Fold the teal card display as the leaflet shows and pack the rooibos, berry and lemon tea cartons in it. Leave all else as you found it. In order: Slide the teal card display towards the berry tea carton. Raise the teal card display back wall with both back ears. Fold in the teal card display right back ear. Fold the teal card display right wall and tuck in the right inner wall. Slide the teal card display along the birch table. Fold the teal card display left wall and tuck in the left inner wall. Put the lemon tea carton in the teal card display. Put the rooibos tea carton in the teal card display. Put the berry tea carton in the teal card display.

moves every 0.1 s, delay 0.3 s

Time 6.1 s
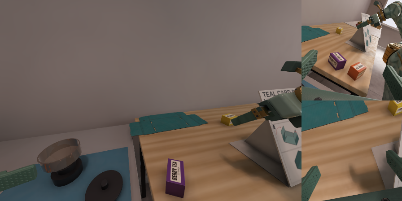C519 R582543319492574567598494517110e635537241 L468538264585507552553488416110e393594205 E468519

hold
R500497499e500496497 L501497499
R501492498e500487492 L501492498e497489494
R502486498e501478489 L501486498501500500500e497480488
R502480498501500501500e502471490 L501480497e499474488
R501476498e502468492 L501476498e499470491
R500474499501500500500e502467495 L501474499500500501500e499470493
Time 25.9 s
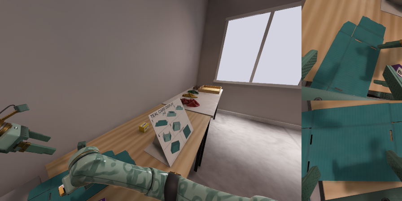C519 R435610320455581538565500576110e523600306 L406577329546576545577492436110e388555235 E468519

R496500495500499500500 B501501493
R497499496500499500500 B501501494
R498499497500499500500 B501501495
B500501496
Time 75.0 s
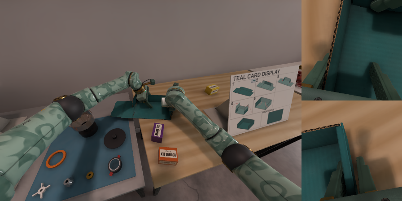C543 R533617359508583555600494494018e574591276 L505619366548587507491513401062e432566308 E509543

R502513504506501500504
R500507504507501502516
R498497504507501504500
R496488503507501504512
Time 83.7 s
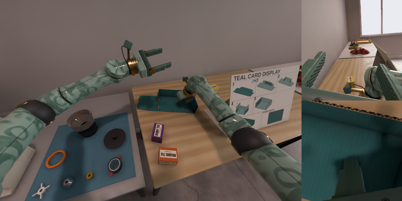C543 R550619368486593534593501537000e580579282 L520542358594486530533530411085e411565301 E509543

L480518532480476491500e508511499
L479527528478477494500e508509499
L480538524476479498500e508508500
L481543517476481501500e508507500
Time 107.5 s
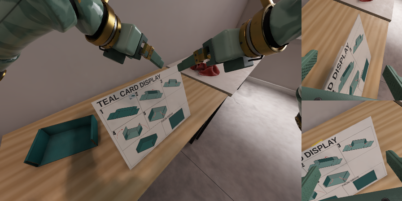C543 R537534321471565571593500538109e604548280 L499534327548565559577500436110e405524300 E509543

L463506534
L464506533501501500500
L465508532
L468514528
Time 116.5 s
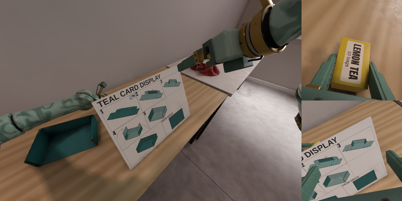C543 R537534321471565571593500538109e605549280 L457613361549564559577500436049e382567276 E509543

L500461499
L500464499
L500478499
L500492500
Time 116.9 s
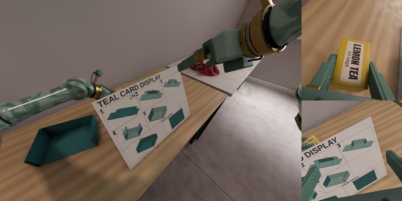C543 R537534321471565571593500538109e605549280 L457595361549564559577500436049e380560276 E509543

hold
hold
hold
B498499505
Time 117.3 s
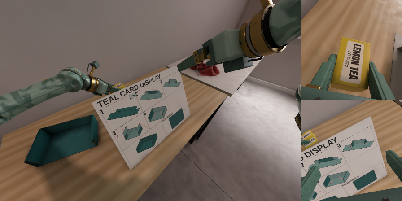C543 R537534321471565571593500538109e605549280 L457587361549564559577500436049e380557277 E509543

B494496515
B491494525
B488492535
B484489544
B481487552
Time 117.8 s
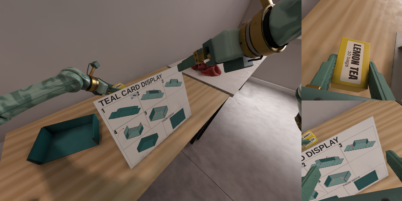C543 R537534321471565571593500538109e604549280 L457588361549564559577500436049e379557275 E509543

B478485560
B476483567
B474482571
B473481576
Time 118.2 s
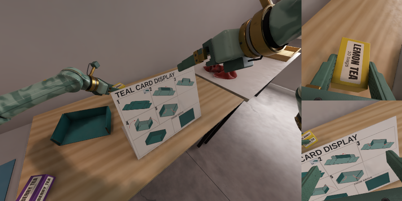C543 R537534321471565571593500538109e604549280 L457588361549564559577500436049e380557277 E509543

B472480578
B472479578
B472479578
L501499499 B473481576
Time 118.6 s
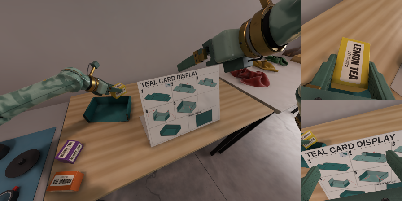C543 R537534321471565571593500538109e605549280 L457588361549564559577500436049e380557277 E509543

B475482571
B476483567
B478485561
B480487553
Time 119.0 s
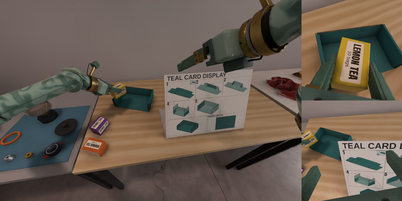C543 R537534321471565571593500538109e604549280 L457587361549564559577500436049e379557277 E509543

B483488546
B486490538
B490494527
B494496517
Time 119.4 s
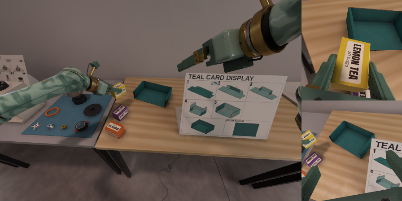C543 R537534321471565571593500538109e605549280 L457587361549564559577500436049e380557277 E509543

hold
hold
hold
hold
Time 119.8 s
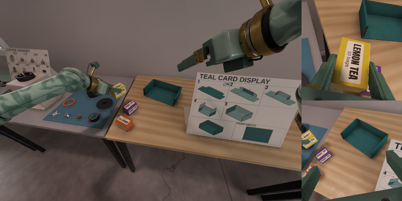C543 R537534321471565571593500538109e605549280 L457587361549564559577500436049e380557277 E509543

hold
hold
hold
L518501507500499500500
L537502515500497500500
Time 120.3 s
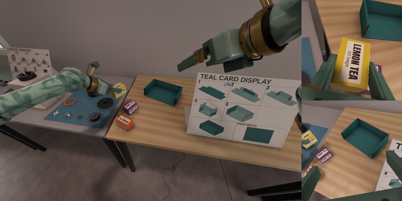C543 R537534321471565571593500538109e605549280 L457587361549564559577500436049e380557277 E509543

L545502518500497500500
L544501518500497500500
L544501517500496500500
L543501517501496500500
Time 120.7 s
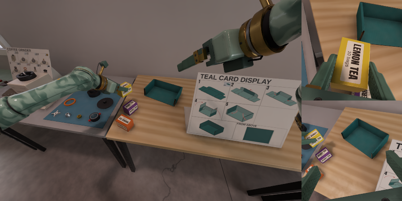C543 R537534321471565571593500538109e605549280 L467588366548564560578500438049e385560283 E509543

L544502517501497500500
L544502517500497500500
L544501517500497500500
L544501517501497500500
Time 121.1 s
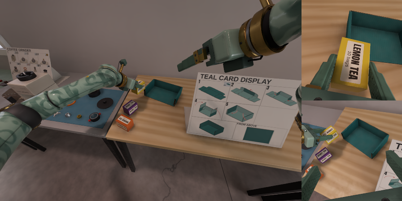C543 R537534321471565571593500538109e604549280 L487590374545564562581500442049e402564296 E509543

L544502517501496500500
L544502517500496499500
L544501517500497499500
L540501515501497500500
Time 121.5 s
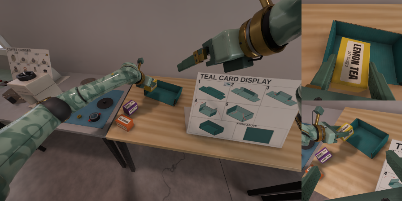C543 R537534321471565571593500538109e605549280 L503591380542565564583500445049e421566305 E509543

L525500508
hold
hold
hold
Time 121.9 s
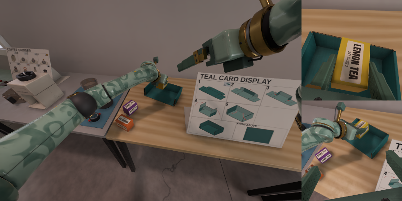C543 R537534321471565571593500538109e604549280 L522592388539565565586500449049e443563308 E509543

L503515504
L504530508
L504534509
L503531508
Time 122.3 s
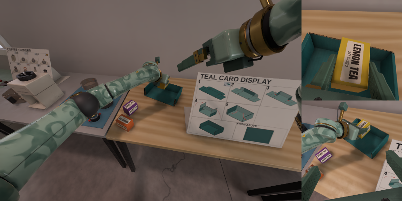C543 R537534321471565571593500538109e605549280 L524592389539564566586500449049e446563308 E509543

L503525506
L503520505
L503514504
L502510503500500500526
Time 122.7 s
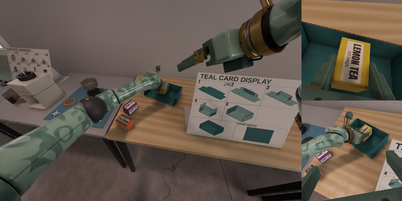C543 R537534321471565571593500538109e605549280 L526606392539564566586500449049e452567307 E509543

L501505502
hold
hold
L500499499
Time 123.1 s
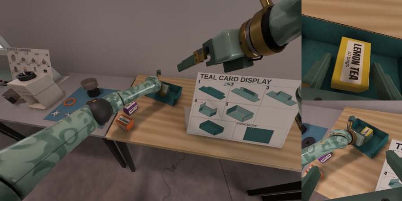C543 R537534321471565571593500538109e604549280 L527613395539564566586500449075e457568305 E509543

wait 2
L494484490
L488469480500500500505
L486461478
L488458480500500500512
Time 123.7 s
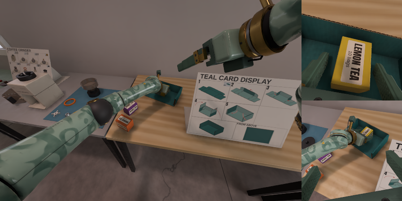C543 R537534321471565571593500538109e604549280 L527613395539564566586500449075e458568305 E509543

L487457479
L484457476500501500515
L480461472
L478464469499501500503
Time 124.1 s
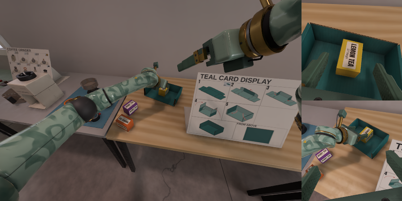C543 R537534321471565571593500538109e604549280 L522595385539564566586500449075e442567307 E509543

L477465467
R497502499500499500500 L476466466499501501504
R483516500500495500500 L476465467
R468532500500490500500 L476466467500501500503
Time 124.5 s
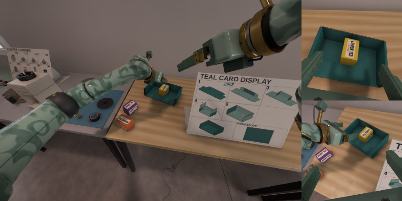C543 R537534321471565571593500538109e605549280 L514580374540564566586500448093e429563307 E509543

R462539501500488500500e468548505 L476466467
R461538501501487500500e464551501 L476466467499501501504
R461539500501487500500e463550495 L476465466
R462539499500488500500e464547490 L477465467499501500503
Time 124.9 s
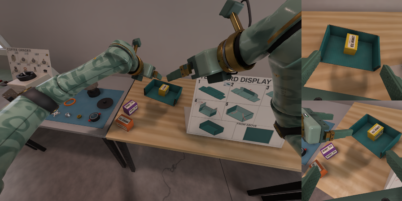C543 R529541321465565568589501545109e599557282 L503565360541564566585500447100e416556306 E509543

R461539499500488500500e465544485 L476465467
R461539500501487500500e468539482 L476466467500500501503
R462539500501487500500e471534481 L476465466500501501500
R463539500500488500500e475528482 L479469468
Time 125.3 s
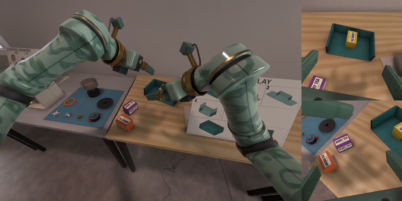C543 R510561322451565559577501564109e583579280 L492548344541564565584500446107e405545302 E509543

R462539500500487500500e478522482 L486480480
R462539499501487500500e481518484
R463539500501488500500e483514486
R466537500500489501500e485510489
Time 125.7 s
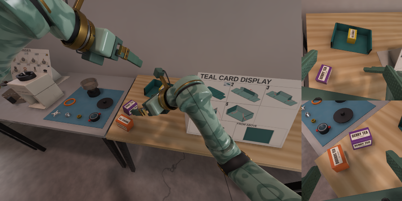C543 R493579322441565548563500578109e570594273 L482534331542564565584500446110e396534296 E509543

R479522499500493501500e491505494
hold
hold
R501499500
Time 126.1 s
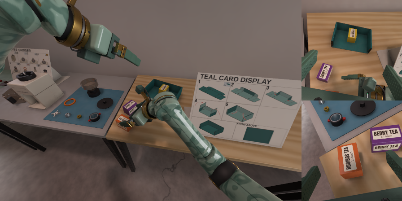C543 R479593322434565538550500587109e562600266 L482534330542564565584500446110e395533295 E509543

R499502500500500500487
R492514501500501500500
R485526503500502500480
R483529504
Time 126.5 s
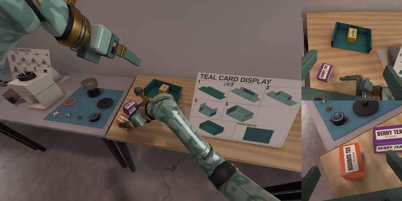C543 R477595322433564537548500588109e561601266 L482534330542564564584500446110e395533295 E509543

R486525504501501500481
R491522503e504500501
R496517502e511496506
R500509501e508497504
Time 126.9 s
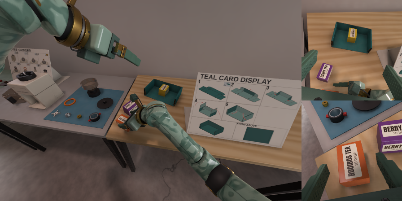C543 R471606324433564538549500587064e558603263 L482534330541564564584500446110e395533295 E509543

hold
hold
hold
R500500500500500500496
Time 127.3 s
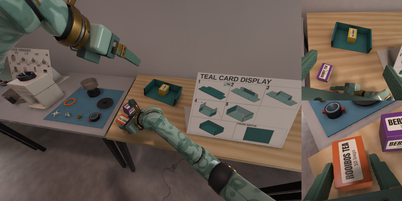C543 R469612324434564538550500587059e560602264 L482534330542564564584500446110e395533295 E509543

hold
R500499499500500500496
hold
R500499500500500500496
R500500500
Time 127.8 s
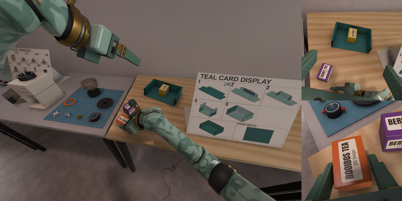C543 R469612325434564538550500587055e561602264 L482534330542564564584500446110e395533295 E509543

R500500500500500500496
hold
hold
hold
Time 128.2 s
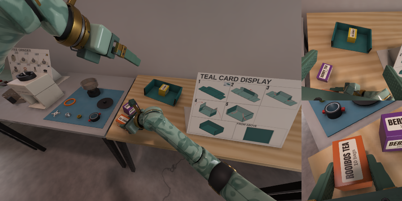C543 R469612325433564538550500587049e561602264 L482534330542564564584500446110e395533295 E509543

R500480499
R500461500
R502458501500501500500e495485516
R504463503500503500500e495488513
R509473507500507500500e497491509
R514481512500512500500
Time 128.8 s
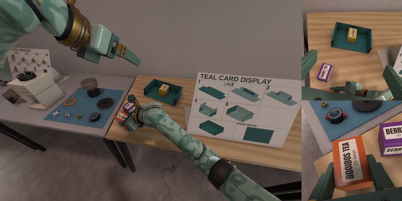C543 R469603325434564538550500587049e560599268 L482534330542564564584500446110e395533295 E509543

R519491516500515500500
R523497519500518500500
R524499520500519500500
R524499520500519500500
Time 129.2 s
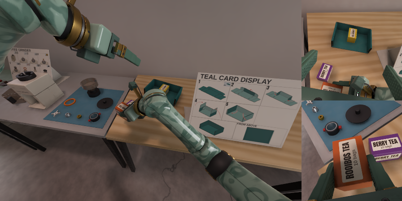C543 R473591328438564545559500581049e559595272 L482534330542564564584500446110e395533295 E509543

R524500519501518500500e496503497
R524500518501519499500
R524500518500519499500
R525499518500519500500
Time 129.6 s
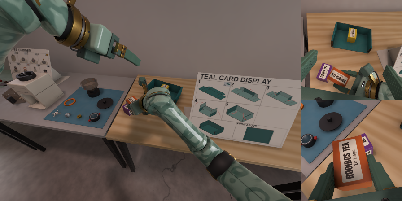C543 R482590336451564558577501564049e560595272 L482534330542564564584500446110e395533295 E509543

R525499518500519500500
R525500518500519500500
R525499518501519500500
R525499517501518499500
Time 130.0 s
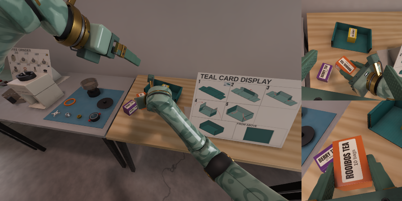C543 R493591344469565570592500540049e558596271 L482534330542564564584500446110e395533295 E509543

R526499516500519499500
R525499516500519500500
R525499517501519500500
R525499516501518500500
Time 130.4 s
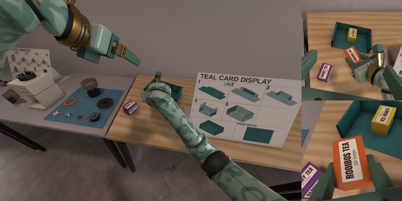C543 R506591353493564576600500509049e555595272 L482534330542564564584500446110e395533295 E509543

R525499516500518500500
R525499515500519500500
R524499515500519499500
R522499514500517499500
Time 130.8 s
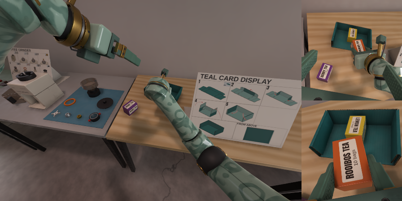C543 R517591361515564575598500480049e552591274 L482534330541564564584500446110e395533295 E509543

R514499508501510500500
hold
R500499499500500500500
hold
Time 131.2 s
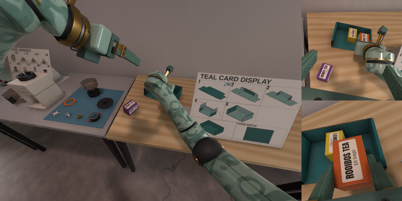C543 R528591368536565567588500453049e548585278 L482534330541564565584500446110e395533295 E509543

R500501500
R504512504
R508523508
R508527509
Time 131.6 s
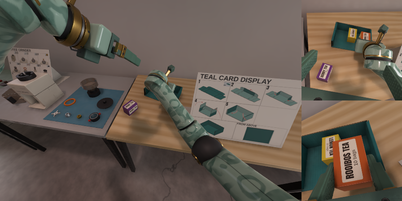C543 R529591369538564567587500451049e547584279 L482534330542564564584500446110e395533295 E509543

R507526508
R505524507
R505521507
R505516508
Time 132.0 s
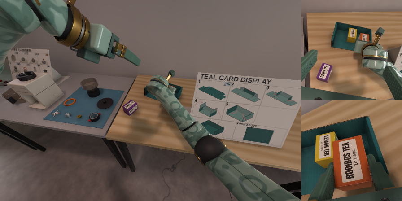C543 R531599372538564566587500451049e550585279 L481534330542564564584500446110e395533295 E509543

R504511507
R503508505
R502506504500500500510
hold
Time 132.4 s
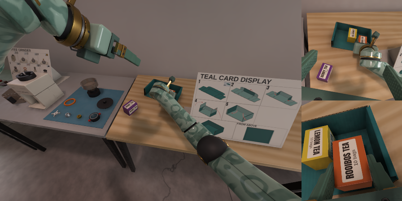C543 R534609375538564567587500451049e552585279 L481534330542564564584500446110e395533295 E509543

hold
R500499499
hold
hold
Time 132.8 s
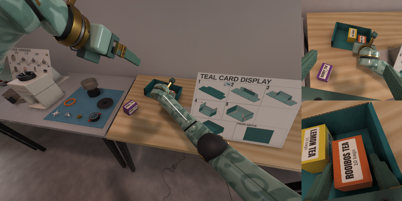C543 R535612377538564566587500451059e552584280 L482534330542564564584500446110e395533295 E509543

R494485490 L495519505500501500500
R489470480500500500505 L490539510500502500500
R487462478 L486547512500502500500
R489458480500499500509 L487547512500502500500
R494457480500497500500 L488546512
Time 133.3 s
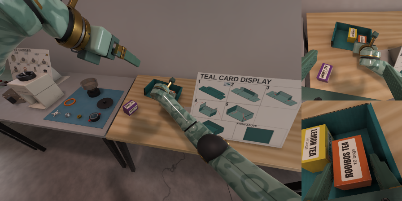C543 R533609376538564567587500451059e552585279 L481537331542564564584500445110e394535294 E509543

R498457478500493499507 L488546511500502500500
R502458474500488499500 L487545511
R505460471500484500506 L487545512501502500500
R507460470500483500500 L488546512501502500500
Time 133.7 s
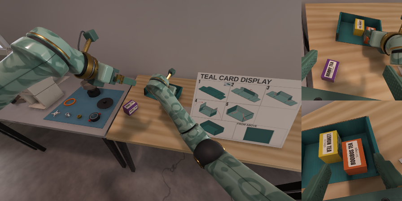C543 R529594367536564568588501453072e549587277 L476556336544564563582500443110e386551287 E509543

R507461469499483499506 L488546512500502500500
R506461469499482499500e491498499 L487546512500502500500
R505464471499484500500e491493503 L488543510
R504477482500490500500e505492508 L493526506500501500500
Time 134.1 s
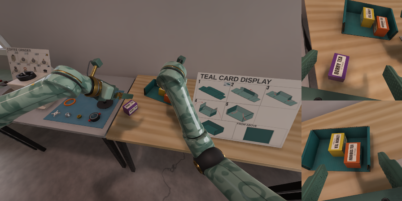C543 R530576356521564574596501471085e549592274 L470576341546564561580500440110e381559278 E509543

R502491494e525493511
Re536491513 L500500500
Re541487513
Re544482512
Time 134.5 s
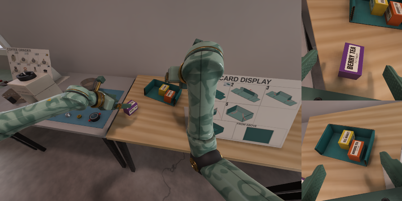C543 R533560343503564577600501496091e548590275 L465596346548564560578500438110e379564273 E509543

Re548476512
Re549469512
Re547463510
Re543459507
